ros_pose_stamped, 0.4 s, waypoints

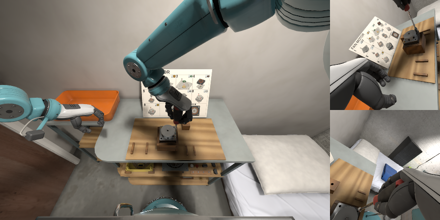R 396 -45 257, 1 1 -100, -33 -94 -1, 18, tips 17 29 124, 24 61 125, 6 61 123. L 398 287 202, -1 -1 -100, -76 64 0, 31, tips 15 -24 124, 24 -70 125, 6 -70 125. Base. Head 0 47. Camera 143 0 574, 68 0 -73, 0 -100 0
right_pose: {position: {x: 0.3964, y: -0.0453, z: 0.2569}, orientation: {x: -0.986, y: 0.168, z: -0.003, w: 0.003}}
right_gripper: {position: 0.0176}
right_thumb: {thumb_x: 0.0166, thumb_y: 0.0288, thumb_z: 0.1239}
right_index: {index_x: 0.0236, index_y: 0.0614, index_z: 0.1248}
right_middle: {middle_x: 0.0064, middle_y: 0.0613, middle_z: 0.1234}
left_pose: {position: {x: 0.3982, y: 0.2868, z: 0.2015}, orientation: {x: 0.421, y: -0.907, z: 0.001, w: 0.005}}
left_gripper: {position: 0.0310}
left_thumb: {thumb_x: 0.0153, thumb_y: -0.0236, thumb_z: 0.1241}
left_index: {index_x: 0.0241, index_y: -0.0696, index_z: 0.1253}
left_middle: {middle_x: 0.0060, middle_y: -0.0698, middle_z: 0.1252}
base: {forward: 0.0000, left: 0.0000, turn_left: 0.000}
head: {pan: 0.000, tilt: 0.823}

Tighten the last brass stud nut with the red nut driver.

right_pose: {position: {x: 0.3961, y: -0.0455, z: 0.2641}, orientation: {x: -0.986, y: 0.169, z: -0.003, w: 0.003}}
right_gripper: {position: 0.0022}
right_thumb: {thumb_x: 0.0171, thumb_y: 0.0427, thumb_z: 0.1199}
right_index: {index_x: 0.0220, index_y: 0.0553, index_z: 0.1229}
right_middle: {middle_x: 0.0061, middle_y: 0.0563, middle_z: 0.1216}
left_pose: {position: {x: 0.3981, y: 0.2867, z: 0.2018}, orientation: {x: 0.421, y: -0.907, z: 0.001, w: 0.005}}
left_gripper: {position: 0.0307}
left_thumb: {thumb_x: 0.0146, thumb_y: -0.0235, thumb_z: 0.1241}
left_middle: {middle_x: 0.0059, middle_y: -0.0698, middle_z: 0.1252}
head: {pan: 0.002, tilt: 0.824}
